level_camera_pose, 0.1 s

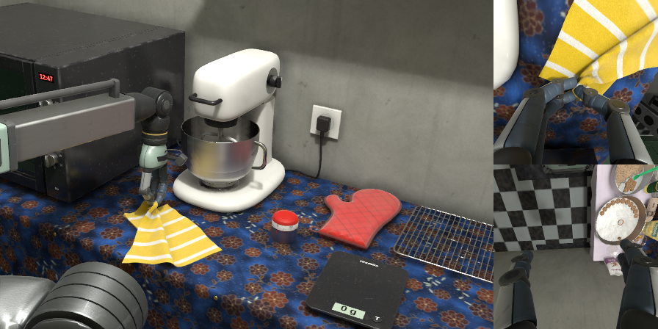R -85 490 277, 0 100 0, 47 0 88, 126, tips 0 -75 146, 12 74 147, -12 74 147. L -191 683 1221, -3 99 -11, -35 -12 -93, 0, tips 0 6 143, 12 -6 145, -12 -7 145. Camera 1485, 2 43 90, 100 -6 0
R479623319500600500547500588126t500500500i500500500m500500500 L452671555497599489465488407000t500500500i500500500m500500500

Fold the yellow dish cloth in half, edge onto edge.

L454674557500600491467491406000t500499499i500501499m500501499
